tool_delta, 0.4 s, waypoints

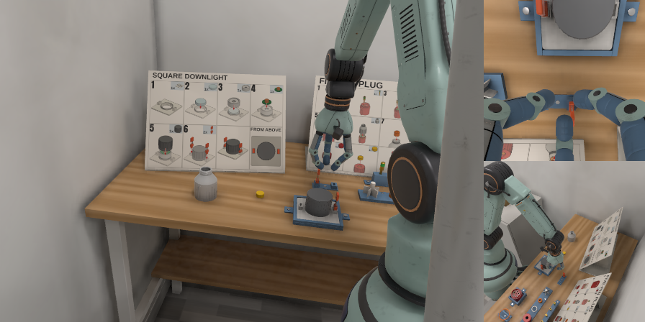R 242 397 833, 0 100 -1, -79 1 61, 22, tips 0 -19 147, 16 10 146, -16 9 147. Base. Camera 497, 2 43 90, 100 -5 0

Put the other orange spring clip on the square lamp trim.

R460539506499500501499t500500499i500500500m500500500 B500500500
